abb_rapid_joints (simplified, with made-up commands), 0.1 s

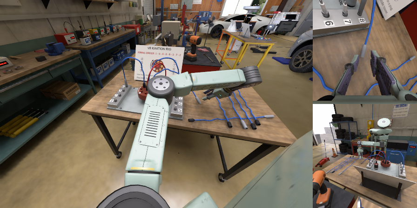R joints 31 105 89 82 112 103 -140, 545 -565 954, 60 -5 -80, 40 -84 36, 31. Torso joints 614. Base. Head -29 41. Camera 230 -40 1352, 66 -36 -66, -48 -88 0
MoveAbsJ [31.0,104.6,89.4,81.8,111.7,103.1,-139.7], v10, fine, tool0;
g_MoveTo 31.5;
Set_torso [614.3];
Set_base [0.0,0.0,0.0];
Set_head [-28.6,41.4];

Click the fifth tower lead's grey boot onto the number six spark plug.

MoveAbsJ [36.1,104.3,91.4,69.6,108.2,106.2,-130.3], v500, fine, tool0;
g_MoveTo 33.0;
Set_base [0.0,-0.2,0.0];
Set_head [-28.5,41.4];
